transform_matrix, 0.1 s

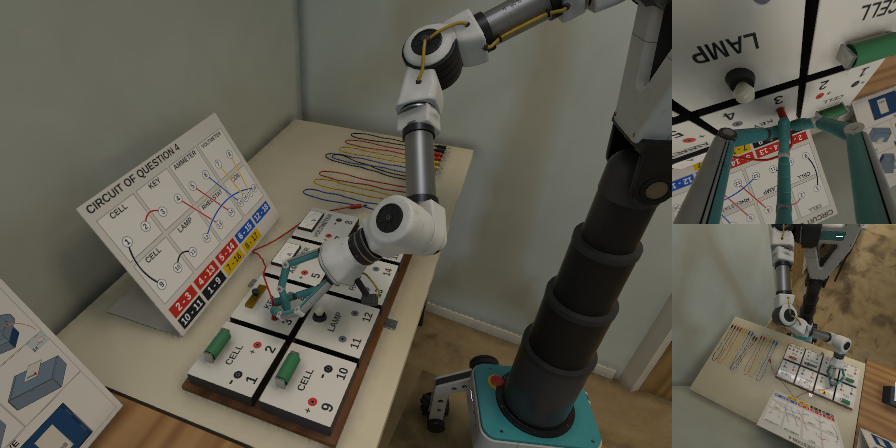R 623 170 78, 74 2 -67, 55 55 63, 14, tips 0 -2 198, 16 7 195, 18 -10 178. Base. Camera 444 753 711, 9 -79 -60, -99 -12 0
matrix: -0.382 0.550 0.743 0.623 0.834 0.552 0.020 0.170 -0.399 0.627 -0.669 0.078; gripper: 0.014; thumb: 0.000 -0.002 0.198; index: 0.016 0.007 0.195; middle: 0.018 -0.010 0.178
base: 0.000 0.000 0.000

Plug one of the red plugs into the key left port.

matrix: -0.382 0.551 0.742 0.623 0.834 0.551 0.021 0.170 -0.397 0.627 -0.670 0.077; gripper: 0.019; thumb: 0.000 0.000 0.194; index: 0.026 0.012 0.193
